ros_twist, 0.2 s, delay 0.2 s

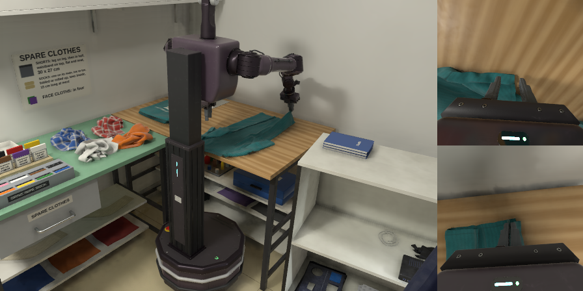R 697 -131 895, 38 0 -93, 0 -100 0, 2. L 269 179 882, 4 0 -100, 94 33 3, 40. Base. Camera -1246 -1131 1661, 70 57 -43, 64 -77 2

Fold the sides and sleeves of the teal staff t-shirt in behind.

right_twist: {linear: {x: 0.000, y: -0.115, z: -0.022}, angular: {x: 0.00, y: 0.00, z: 0.00}}
right_gripper: {position: 0.005}
left_twist: {linear: {x: 0.000, y: 0.000, z: 0.000}, angular: {x: 0.00, y: 0.00, z: 0.00}}
left_gripper: {position: 0.040}
cmd_vel: {linear: {x: 0.000, y: 0.000}, angular: {z: 0.00}}
